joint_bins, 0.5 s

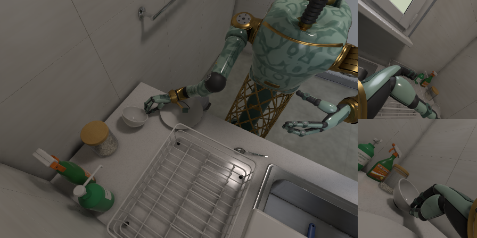R joints 75 -6 -36 97 43 74 54, 409 -420 38, 63 -40 -67, 37 -60 71, 0, tips 13 33 104, 18 45 106, 3 45 105. L joints 133 75 58 138 63 12 -46, 366 59 354, 1 -99 -11, -99 -3 14, 81, tips 13 10 103, 18 -89 104, 3 -89 105. Torso joints 692. Camera 735 -46 751, -43 -28 -86, -51 86 -2

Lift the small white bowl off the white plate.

137 127 126 129 125 121 125 118 128 122 128 127 138 126 128 135 128 128 128 128 128 128 128 128 255 128 128 128 128 128 128 128 128 128 128
